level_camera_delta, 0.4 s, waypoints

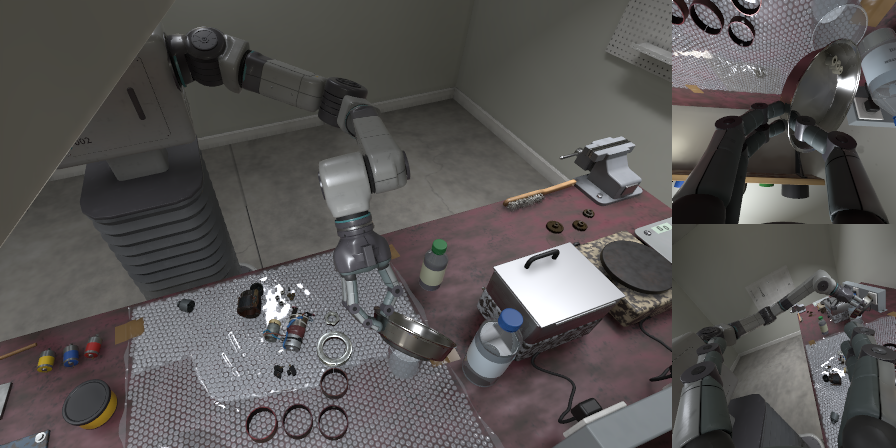R -482 321 444, 92 7 38, 33 37 -87, 126, tips 0 -75 146, 12 74 147, -12 74 147. L 56 559 315, 22 77 -60, 94 0 35, 0, tips 0 9 145, 12 -6 146, -12 -5 145. Camera 800, -2 72 69, 100 2 0

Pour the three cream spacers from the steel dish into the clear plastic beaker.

R500500500500500500500 L488509481486496510500t500475485i500517491m500515492
